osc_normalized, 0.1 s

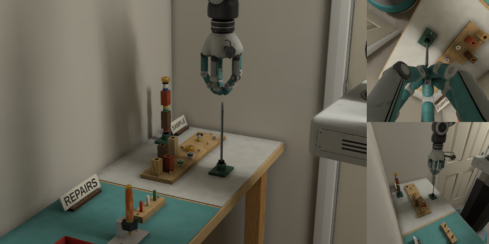R 513 -61 235, -1 0 -100, 97 -22 -1, 10, tips 0 -11 146, 11 -3 145, 7 12 146, -8 12 147, -13 -4 146. Camera -236 1257 683, 52 -79 -34, -84 -55 0

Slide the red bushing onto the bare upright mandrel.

[-0.006, 0.002, -0.011, 0.000, 0.000, 0.000, 1.00, 0.000, 0.000, 0.000, 0.000, 0.000, 0.000, 0.000, 0.000, 0.000, 0.000, 0.000, 0.000, 0.000, 0.000, 0.000]
